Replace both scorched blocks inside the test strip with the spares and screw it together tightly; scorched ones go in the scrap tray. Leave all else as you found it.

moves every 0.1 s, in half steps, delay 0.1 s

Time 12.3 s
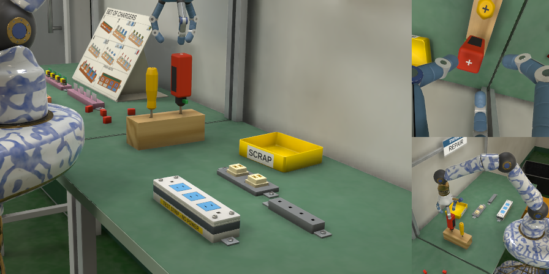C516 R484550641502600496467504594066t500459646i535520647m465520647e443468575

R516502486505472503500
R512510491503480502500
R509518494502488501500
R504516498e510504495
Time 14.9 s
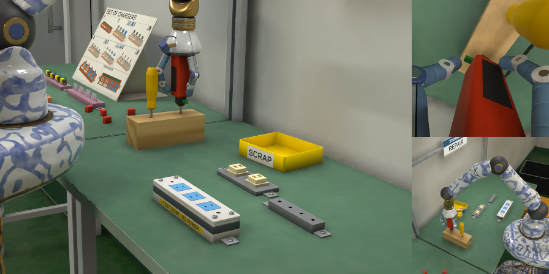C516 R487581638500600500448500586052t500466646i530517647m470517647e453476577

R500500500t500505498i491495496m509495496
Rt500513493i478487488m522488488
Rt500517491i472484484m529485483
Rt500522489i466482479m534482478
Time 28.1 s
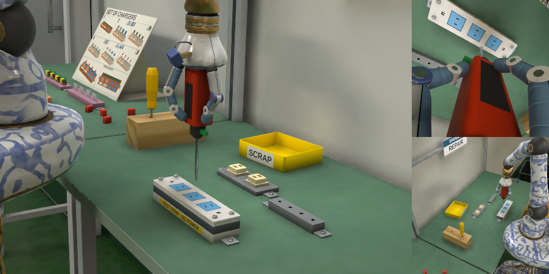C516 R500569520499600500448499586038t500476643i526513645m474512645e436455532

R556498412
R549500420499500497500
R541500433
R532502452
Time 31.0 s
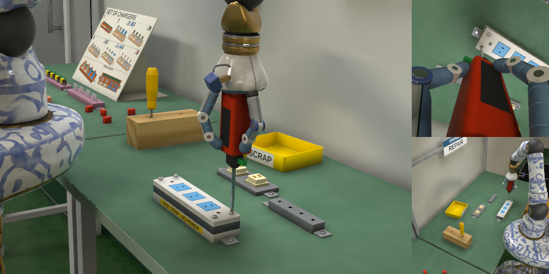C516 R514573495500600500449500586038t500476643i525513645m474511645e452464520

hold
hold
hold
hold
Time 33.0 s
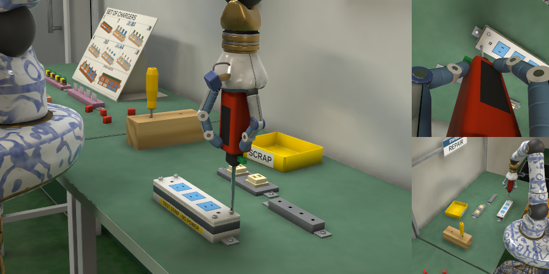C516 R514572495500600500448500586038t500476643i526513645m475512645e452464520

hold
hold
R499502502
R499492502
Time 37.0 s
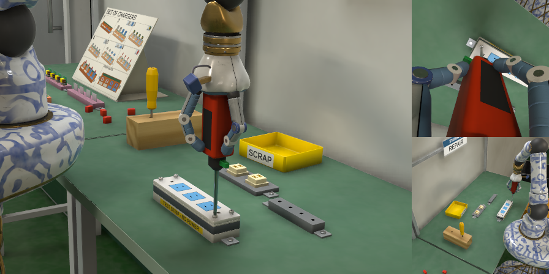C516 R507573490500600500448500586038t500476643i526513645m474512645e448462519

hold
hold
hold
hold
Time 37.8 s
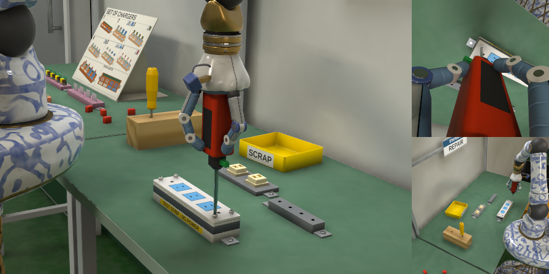C516 R507573490501600500448500586038t500476643i526513645m474512645e448462519

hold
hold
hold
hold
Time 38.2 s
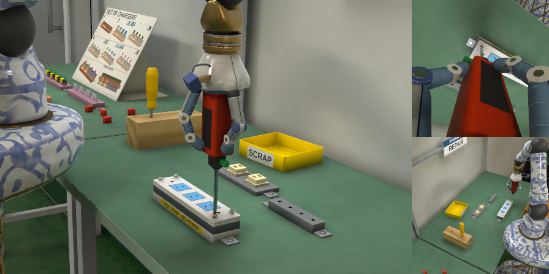C516 R507572490500600500448500586038t500476643i526513645m474512645e448462519

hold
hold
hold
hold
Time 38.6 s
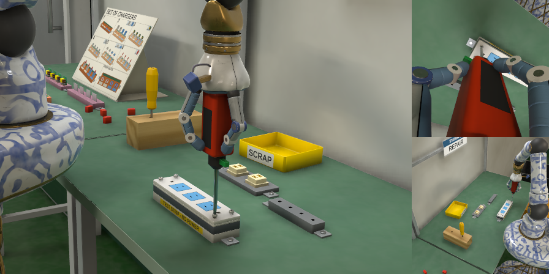C516 R507572490500600500448500586038t500476643i526513645m474512645e448462519

R500500500
R500488500
R500478500
R499468506
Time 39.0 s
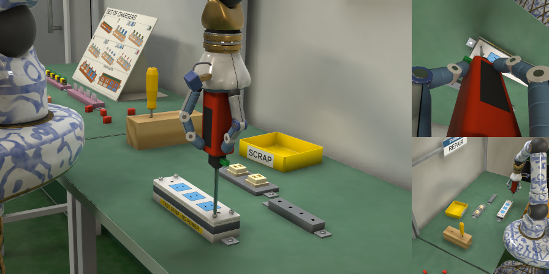C516 R507571490500600500448500586038t500476643i526512645m474512645e447461519

R496472526
R493482550
R489488575i464482476m536482475
R486490592
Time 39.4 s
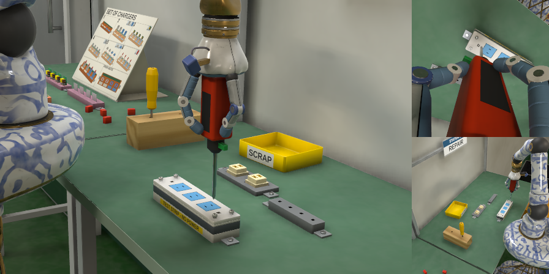C516 R506567497500600500448500586038t500476643i526512645m475512645e444459522

R485492606
R484492610
R483492612499500502500
R483492612
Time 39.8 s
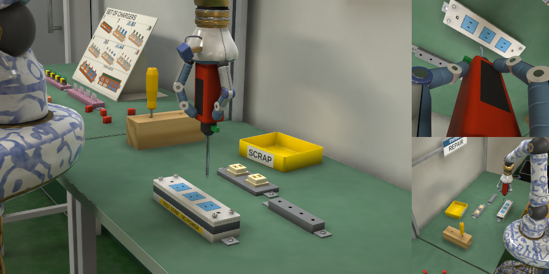C516 R503565520501600499448501586038t500476643i526513645m474511645e438455530

R483492612
R484492610
R484492610
R484494610
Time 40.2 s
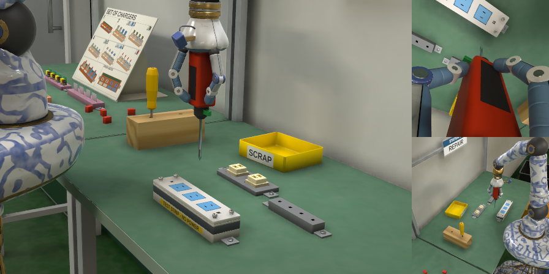C516 R500564544500600499448501586038t500476643i525513645m474511645e434454536

R484494610
R484492610500500500500
R483492612
R485492613
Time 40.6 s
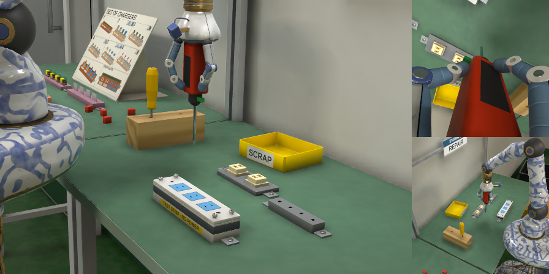C516 R496563567500600498448502586038t500476643i525513645m474511645e434454542

R486492611
R486492608
R486492608
R484492610
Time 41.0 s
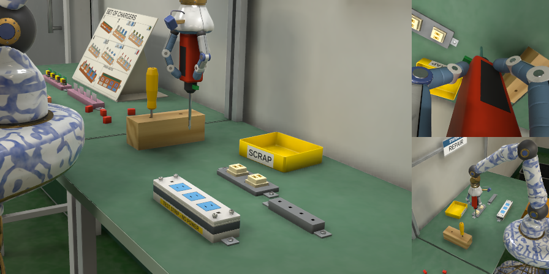C516 R493562591500600498448502586038t500476643i525513645m474511645e437456549

R485492613500498500500
R484494610
R484494610
R486492608
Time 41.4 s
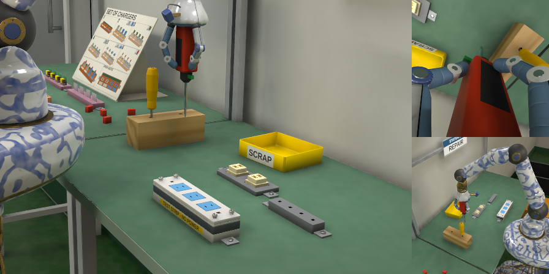C516 R490561615500600498448502585038t500476643i525513645m474511645e442461559

R486492599
R487494586
R492500563
R495506539
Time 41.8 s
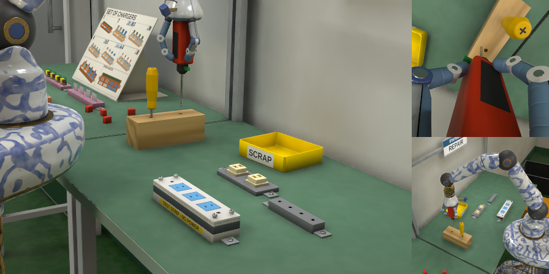C516 R487560635500600498448502585038t500476643i525513645m474511645e446467571

R499504518
R500500504
hold
hold
R499508497
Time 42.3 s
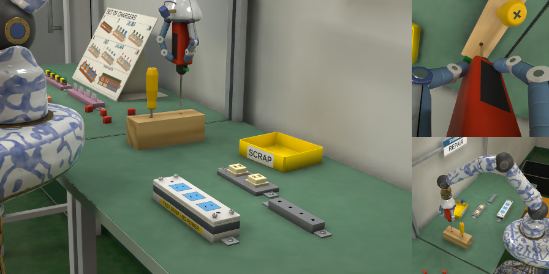C516 R487561639500600498448501585038t500476643i525513645m474511645e447470575

R499518497503498499500
R499522497
R498518499
R498514499
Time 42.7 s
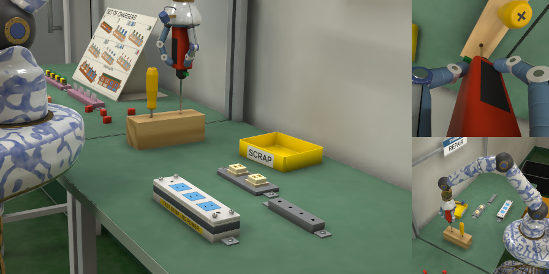C516 R487565639500600500447500585038t500476643i525513645m474511645e448470575

R498512499
R500506500
hold
R500498500
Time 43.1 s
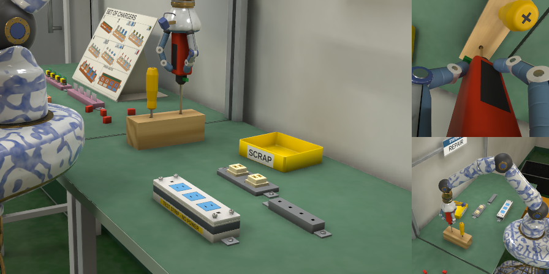C516 R487568638500600500447501585038t500476643i525513645m474511645e448471575

hold
hold
R498506499
R498516499
R500522500
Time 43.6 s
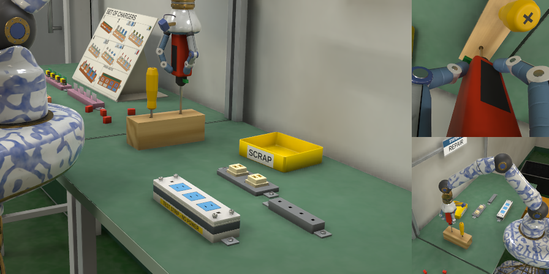C516 R487569638500600499447501585038t500476643i525513645m474511645e448471576

R500524500
R501526498
R500528500
R498528499
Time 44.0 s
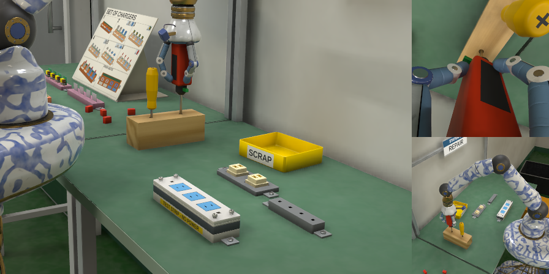C516 R487575638500600500447501585038t500476643i525513645m474511645e450473577

R498526499
R500520500
R500514500
hold
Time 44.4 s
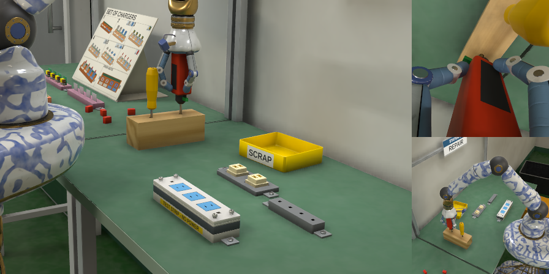C516 R487581638500600499447501585038t500476643i525513645m474511645e451476579

R498500499
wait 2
R500500500t500518491i472485484m529486484
Rt500506497i489494496m511495496
Rt500499500i500500501m500500501
Rt500499500i501501500m499500500
Rt500499500i501501500m499501500
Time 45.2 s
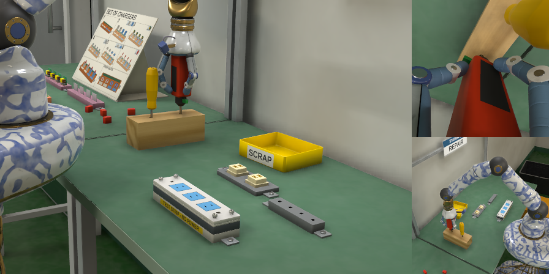C516 R487582639500600500447500585042t500474644i527513646m473512646e451476579

Rt500499500i501501499m499501499
Rt500494501i504503500m496504500
Rt500488502i508506501m492507501
Rt500489502i507506501m493507501
Rt500492502i504504501
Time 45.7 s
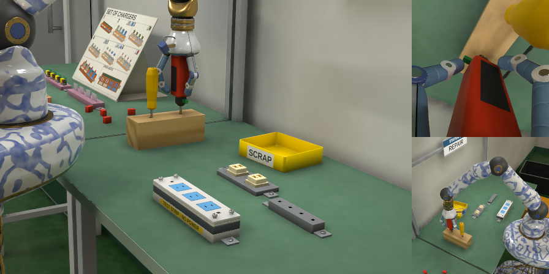C516 R487582638500600500447500585057t500465645i533518646m467517646e451476579

Rm499502500
hold
Rt500499500
hold
R500498500
hold
R500494500
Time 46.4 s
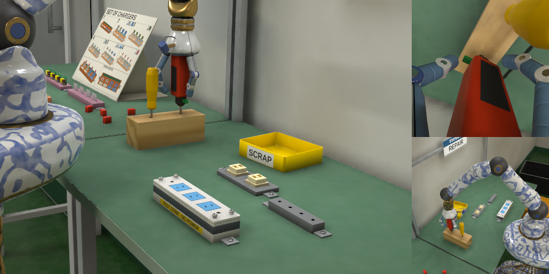C516 R487582638500600500447500585066t500459647i535520647m465520646e451476579

R500474500
R500448500
R500426500
R500416500
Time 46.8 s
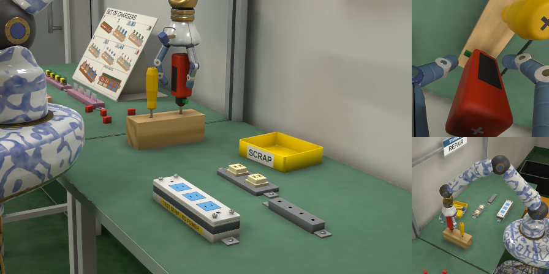C516 R487574638500600500447500585066t500459647i535520647m465520646e450474577

R500416500
R502424501
R503442499
R501458498
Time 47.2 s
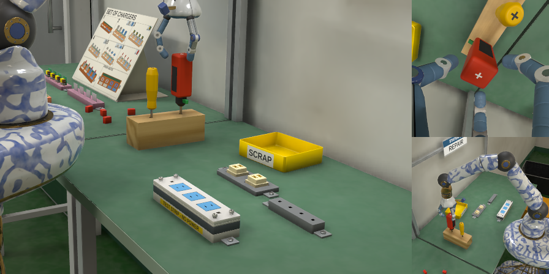C516 R487557639501600500447500585066t500459647i535520647m465520646e446469573

R500478500
hold
hold
R500500500
